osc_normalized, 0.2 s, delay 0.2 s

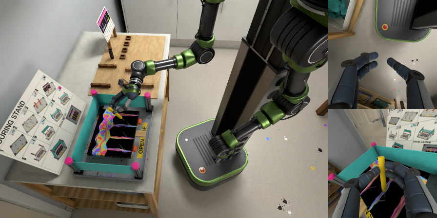R 593 -91 979, 87 38 -32, 30 -92 -26, 7, tips 0 -12 145, 12 12 146, -12 12 146. L 147 223 672, 5 0 -100, -100 0 -5, 20, tips 0 19 145, 12 -18 146, -12 -18 146. Base. Camera 565 503 1748, -20 -54 -82, -93 37 -2

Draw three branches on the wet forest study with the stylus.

[0.006, -0.008, 0.014, 0.000, 0.000, 0.000, 1.00, 0.000, 0.000, 0.000, 0.000, 0.000, 0.000, 0.000, 0.000, 0.000, 0.000, 0.000, 0.000, 0.000, 0.000, 0.000, 0.69, 0.000, 0.000, 0.000, 0.000, 0.000, 0.000, 0.000, 0.000, 0.000, 0.000, 0.000, 0.000]
